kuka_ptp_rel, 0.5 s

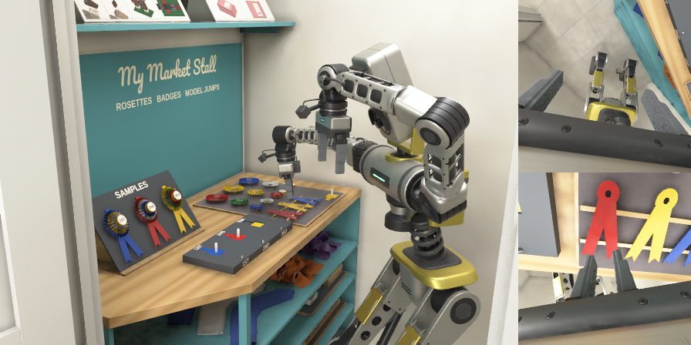R joints 83 92 -70 130 -75 103 62, 268 -347 951, -11 5 -99, -36 -93 -1, 24. L joints 154 34 -110 100 144 -101 61, 314 135 1191, 0 0 -100, 0 -100 0, 110. Torso joints 346. Base. Camera 789 1347 1533, -23 -93 -27, -97 24 0

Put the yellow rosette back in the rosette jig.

R: PTP_REL {A1 -4.78, A2 27.26, A3 -0.18, A4 2.66, A5 0.98, A6 -1.11, A7 -30.44}
L: PTP_REL {A1 -0.05, A2 0.01, A3 -0.03, A4 0.03, A5 -0.04, A6 0.05, A7 -0.02}
